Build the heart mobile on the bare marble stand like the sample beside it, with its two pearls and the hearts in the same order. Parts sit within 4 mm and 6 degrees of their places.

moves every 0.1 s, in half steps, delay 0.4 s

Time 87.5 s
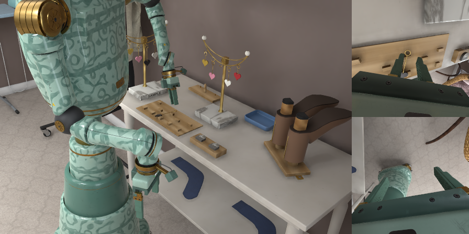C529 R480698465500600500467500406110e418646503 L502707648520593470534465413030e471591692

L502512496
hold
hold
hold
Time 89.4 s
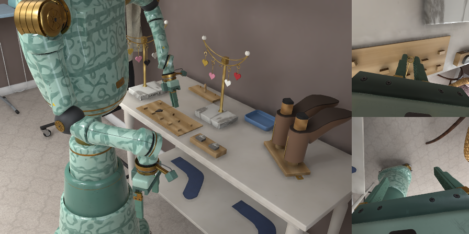C529 R480698465500600500467500406110e418646503 L504706647527594477535469412017e468594692

L543456487526486469500
L544456484526486469500
L546452483528486468500
L546446483528486468500
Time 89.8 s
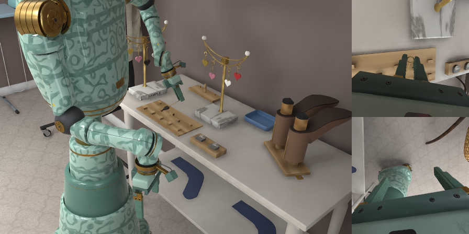C529 R480698465500600500467500406110e418647503 L511697645545589494537475410017e464595693

L545440481528486468500
L545434478529484467500
L546428476530484464500
L546422476530484464500
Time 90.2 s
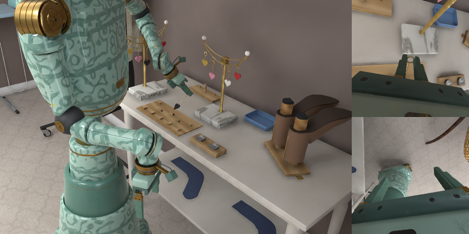C529 R480698465500600500467500406110e418646503 L520688642563576515541484410017e459606689

L545420478532486463500
L545422481532484463500
L545424486534484462500
L545434495531486466500
